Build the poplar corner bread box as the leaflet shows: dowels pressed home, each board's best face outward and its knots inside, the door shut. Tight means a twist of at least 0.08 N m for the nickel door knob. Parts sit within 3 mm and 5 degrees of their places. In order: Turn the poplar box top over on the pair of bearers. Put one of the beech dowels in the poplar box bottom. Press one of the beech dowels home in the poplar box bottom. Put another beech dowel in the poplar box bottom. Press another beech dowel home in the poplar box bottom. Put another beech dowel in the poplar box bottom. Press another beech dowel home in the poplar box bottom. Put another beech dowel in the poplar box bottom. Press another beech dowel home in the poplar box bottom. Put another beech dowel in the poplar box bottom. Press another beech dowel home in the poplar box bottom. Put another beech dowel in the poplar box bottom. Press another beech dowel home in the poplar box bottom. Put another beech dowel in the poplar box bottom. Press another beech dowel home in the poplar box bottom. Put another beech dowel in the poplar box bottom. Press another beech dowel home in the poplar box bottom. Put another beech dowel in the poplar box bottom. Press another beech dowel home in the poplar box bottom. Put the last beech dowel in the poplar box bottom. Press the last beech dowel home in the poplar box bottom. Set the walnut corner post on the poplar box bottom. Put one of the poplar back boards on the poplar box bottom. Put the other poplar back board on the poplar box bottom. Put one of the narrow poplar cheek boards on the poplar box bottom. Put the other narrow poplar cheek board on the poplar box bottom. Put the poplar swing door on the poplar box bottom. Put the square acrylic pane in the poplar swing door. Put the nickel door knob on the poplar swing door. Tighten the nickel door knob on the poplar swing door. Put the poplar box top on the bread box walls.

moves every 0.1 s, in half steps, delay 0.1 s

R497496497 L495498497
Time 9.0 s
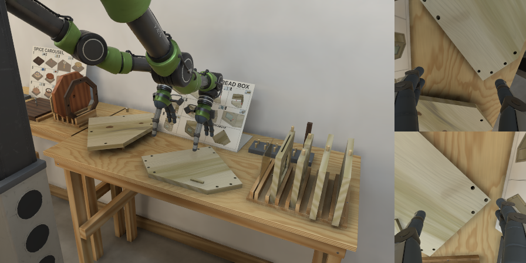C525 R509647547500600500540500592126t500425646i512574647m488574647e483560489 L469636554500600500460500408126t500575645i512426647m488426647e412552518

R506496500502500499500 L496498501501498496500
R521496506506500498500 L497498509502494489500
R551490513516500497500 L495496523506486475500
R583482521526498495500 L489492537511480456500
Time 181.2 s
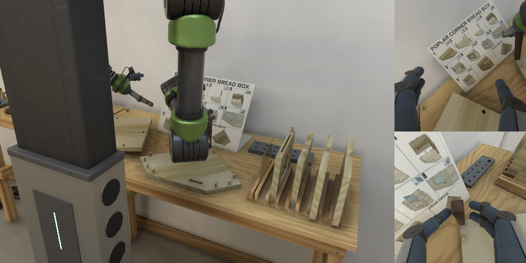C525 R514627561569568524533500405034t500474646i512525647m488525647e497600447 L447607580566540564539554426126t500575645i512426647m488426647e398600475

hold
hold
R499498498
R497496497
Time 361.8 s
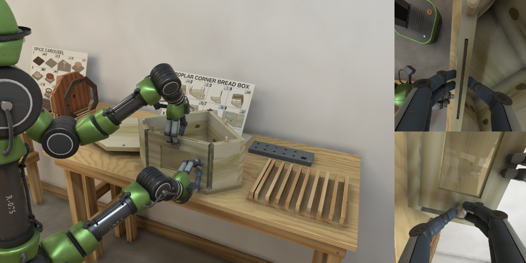C525 R504641481542501591480403510011t500485644i512513646m488514646e413640376 L486624499500600500541500591013t500517645i512487646m488487646e404608467

R496496499564502645500
R497496499564502645500
R497496499564502645500
R497496499566500645500
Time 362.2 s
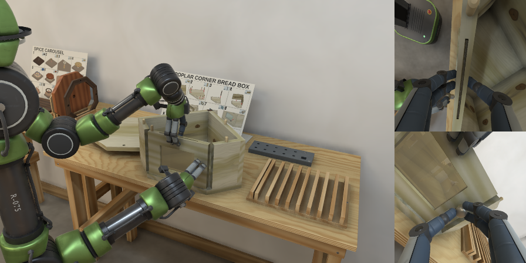C525 R504641481542502591554419476011t500485644i512513646m488514646e418641380 L486624500500600500541500591013t500517645i512487646m488487646e404608467

R497496499566500645500
R497496499566502645500 Li500514495m500514494
R497498499566502645500
R497498499566502645500
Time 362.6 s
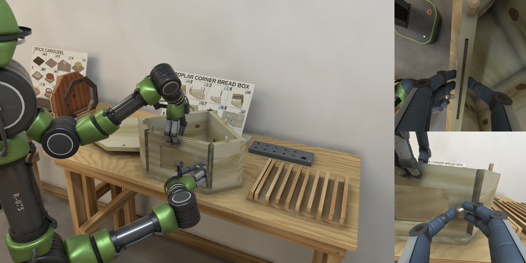C525 R504640481542502591591492458011t500485644i512512646m488514646e420641381 L486624500500600500541500591013t500517645i512487646m488487646e404608467

R499498498566502645500
R499498498566502645500
R499498498566502645500
R497500499563502637500
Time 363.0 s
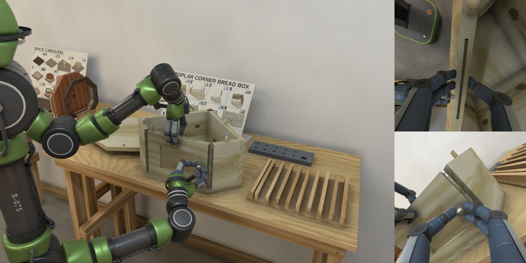C525 R504640481542502591564570469011t500485644i512512646m488514646e418641380 L486624500500600500541500591013t500517645i512487647m488487646e404608467

R497500499555502621500i500488495m500486494
R497500499541502592500t500512496i500490496m500487495
R496500499525502557500t500514494i500488495m500486494
hold
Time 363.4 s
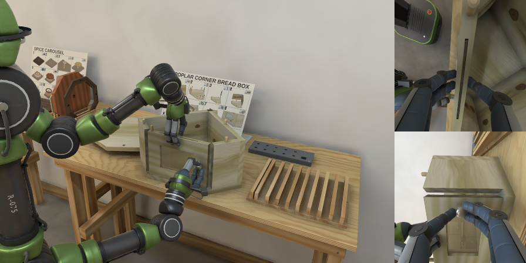C525 R504640481541502591503600496011t500485645i512512646m488514646e414640377 L486624500500600500541500591013t500517645i512487647m488487646e404608467

Rt500512495i500490496m500487495
Rt500513495i500489496
Rt500514494i500489495m500486494
hold
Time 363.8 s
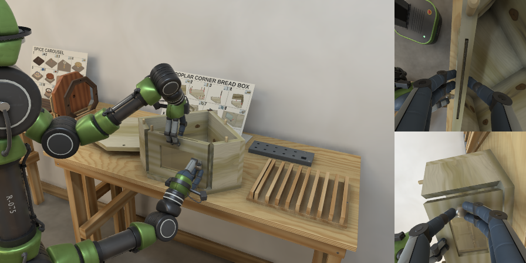C525 R504640481541502591491600502011t500484645i512512646m488513646e414640376 L486624500500600500541500591013t500517645i512487647m488487646e404608467

Rt500508497i500494498m500492497
Rt500501500i500499500m500499500
Rt500499500i500502500m500501500
Rt500498500i500503500m500503500
Rt500497500i500504500m500504500
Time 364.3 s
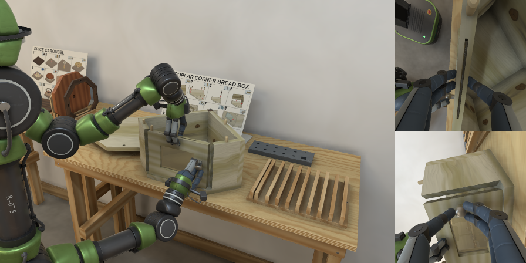C525 R504640481541502591491600502014t500482645i512514646m488514646e414640376 L486624500500600500541500591013t500517645i512487647m488487646e404608467

Rt500494500i500508500m500507500
Rt500494500i500508500
Rt500497500i500505500
Rm500502500
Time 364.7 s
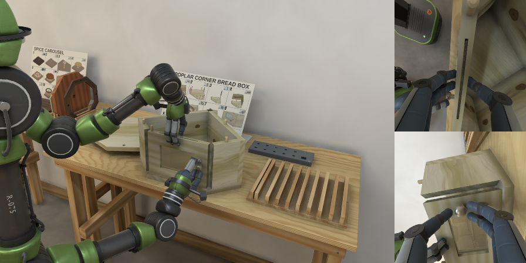C525 R504640481541502591491600502027t500477645i512521646m488521646e413640376 L486624500500600500541500591013t500517645i512487647m488487646e404608467

hold
R497498499496500487500m500501500
R497496499485500463500
R497496499471500432500
R496498501455498399500
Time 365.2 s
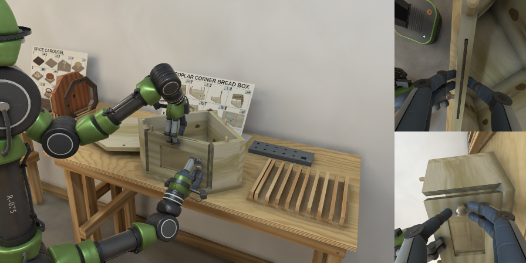C525 R504640481542501591502600498028t500477645i512522646m488522646e414640377 L486624500500600500541500591013t500517645i512487647m488487646e404608467

R496498501444498377500
R496500501438496365500
R496502499436496359500
R496502499433496358500
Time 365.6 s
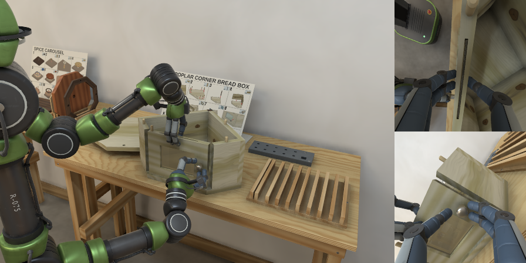C525 R504640481542501591560574471028t500477645i512522646m488522646e417641380 L486624500500600500541500591013t500517645i512487647m488487646e404608467

R496504499433496356500
R497502499433496356500 Lt500485495i500515494
R498502501433496356500
R499502498435496357500
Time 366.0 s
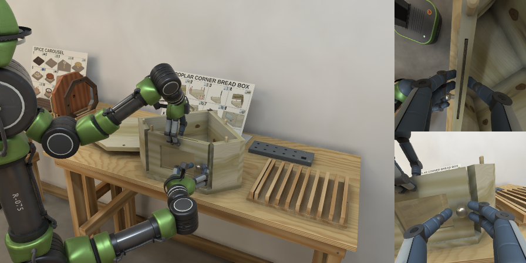C525 R503640481542501591591498458028t500477645i512522646m488522646e420641381 L486624500500600500541500591013t500517645i512487647m488487646e404608467

R499502498435498357500
R499500498435498357500
R499498498433498356500
R499498498433498356500
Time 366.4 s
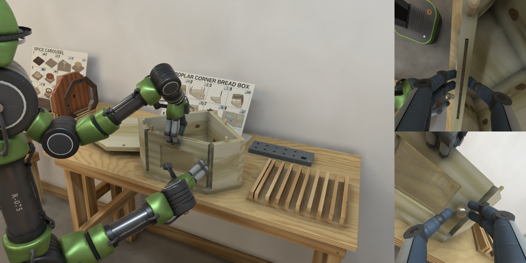C525 R504641481542501591558423474028t500477645i512522646m488522646e419641381 L486623500500600500541500591013t500517646i512487647m488487646e404608467

R499498498434498355500
R499498498434498355500
R497496497434498355500
R497496497434498355500
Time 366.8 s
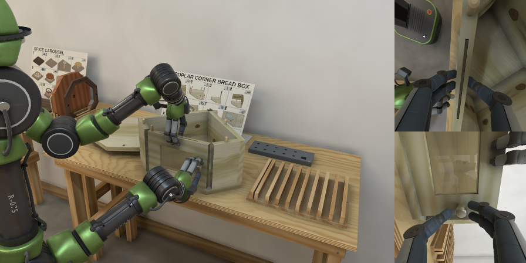C525 R504641481541501591486401508028t500477645i512522646m488522646e415640377 L486623500500600500541500591013t500517646i512487647m488487646e404608467

R497494499438498360500
R496496499441498370500
R494496502447498379500
R494496502453498391500
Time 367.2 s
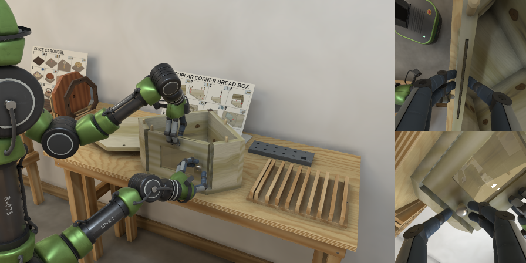C525 R505640480542502591421452538028t500477645i512522646m488522646e411640372 L486623500500600500541500591013t500517646i512487647m488487646e404608467

R494496502457498403500
R494498500462498412500
R494498500464498417500
R494498502464498419500
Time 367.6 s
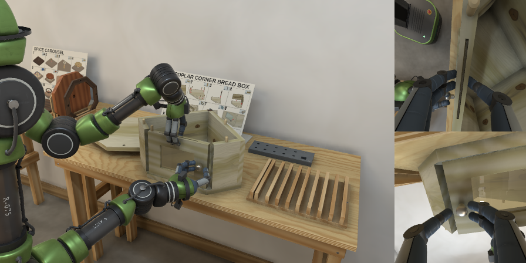C525 R505640480542502591409499542028t500477645i512522646m488522646e410640371 L486623500500600500541500591013t500517646i512487647m488487646e404608467

R494498502466498423500t500503500i500497500m500496500
R494498502475498443500t500504500i500496500m500495500
Rt500504500
Rt500504500i500496500m500495500
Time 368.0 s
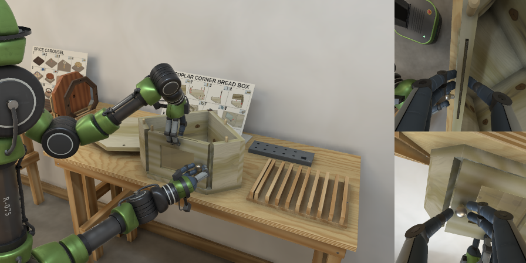C525 R504640481542502591416538538022t500479645i512519646m488519646e410640371 L486623500500600500541500591013t500517646i512487647m488487646e404608467

Rt500504500i500496500m500495500
Rt500504500i500496500m500495500
Rt500499500i500496500m500495500
Ri500496500m500499500
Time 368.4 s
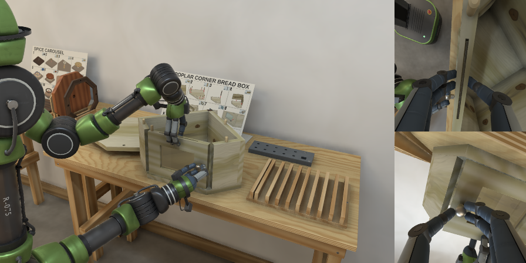C525 R504640481541502591417542537015t500482646i512515646m488514647e410640371 L486623500500600500541500591013t500517646i512487647m488487646e404608467

Ri500496500
Rt500501500i500501500m500498499
Rt500507498i500496498m500494498
Rt500512495i500492496m500490496
R498498501501500504500t500512495i500491496m500490496
R498498501510500522500m500490496
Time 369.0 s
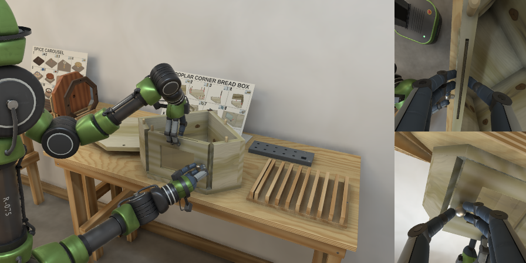C525 R504640481541502591417542537012t500483644i512513646m488513646e410640371 L486623500500600500541500591013t500517646i512487647m488487646e404608467

R497498499520502546500i500491497m500490496
R497498499530502564500t500511496m500489496
R497498499534502575500
R496500501535500579500t500513495i500489496m500488495
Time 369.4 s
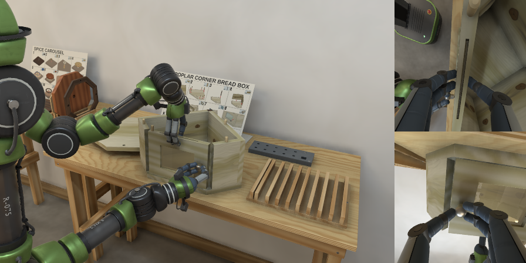C525 R504640481542501591410512542011t500484644i512513646m488513646e410640370 L486623499500600500541500591013t500517646i512487647m488487646e404608467

R496500501536500583500t500514494i500487495m500486494
R496500501541500592500
R496500501545500601500
R494500502549502614500t500513495
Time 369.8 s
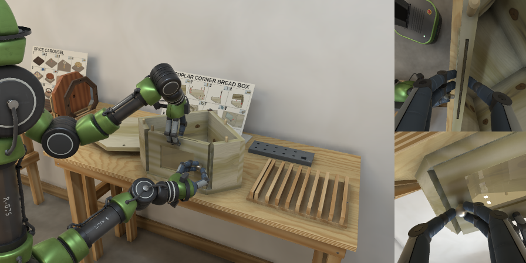C525 R504640481542501591414468540011t500484644i512513646m488513646e410640371 L486623499500600500541500591013t500517646i512487647m488487646e404608467

R494500502555500627500
R494500502560500636500
R494498502562500641500
R494498502564500645500
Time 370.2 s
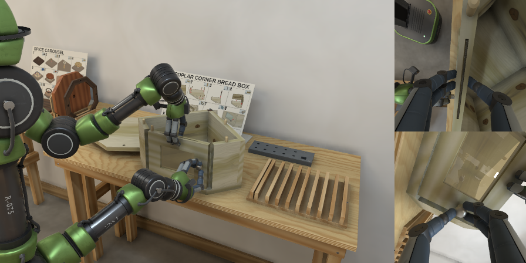C525 R504641481542501591465408517011t500484644i512513646m488512646e413640375 L486623499500600500541500591013t500517646i512487647m488487646e404608467

R494498502564500645500
R494498500564500645500
R494496500564500645500
R496496499564500645500
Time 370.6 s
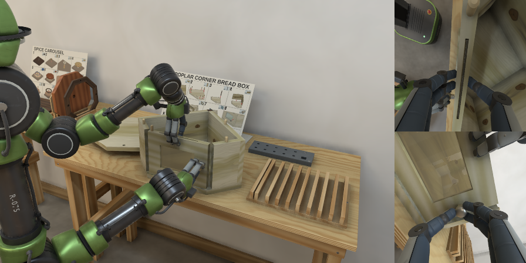C525 R504641481542501591532406487011t500484644i512513646m488512646e416641379 L486623500500600500541500591013t500517646i512487647m488487646e404608467

R496496499566500645500
R496496499566502645500
R496496499566502645500
R497496499566502645500
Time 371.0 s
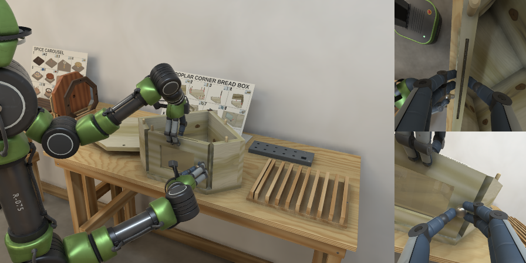C525 R504640481542502591585465461011t500484644i512513646m488512646e420641381 L486623500500600500541500591013t500517646i512487647m488487646e404608467

R498496501566500645500
R497496499566502645500
R497496499566502645500
R497496499565502643500
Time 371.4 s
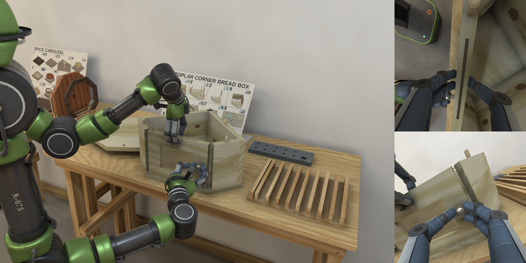C525 R504640481542502591579548462011t500484644i512513646m488512646e420641381 L486623500500600500541500591013t500517646i512487647m488487646e404608467

R499496498567502642500
R499498498562502633500
R497500499554502617500
R497500499539502584500
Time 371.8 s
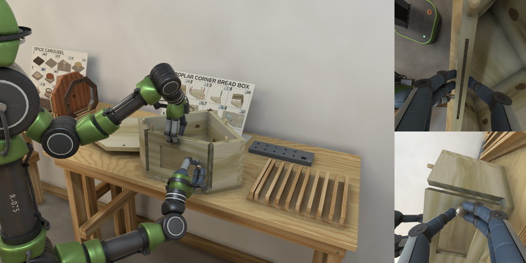C525 R504640481541502591521597489011t500484644i512513646m488512646e416641379 L486623500500600500541500591013t500517646i512487647m488487646e404608467

R496500499523502549500
hold
hold
hold
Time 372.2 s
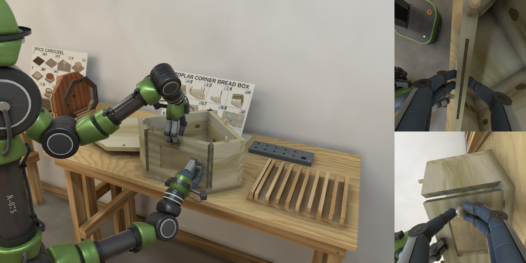C525 R504640481541502591492600502011t500484644i512513646m488512646e414640377 L486623500500600500541500591013t500517646i512487647m488487646e404608467

hold
R498498501500500500500t500513495i500489496m500487495
Rt500506498i500494498m500494498
Rt500499500i500501500m500501500
Rt500498500i500502500m500502500
Rt500498500i500503500m500503500 Lt500484494m500513495
Rt500497500i500504500m500504500
Rt500494500i500507500m500508500
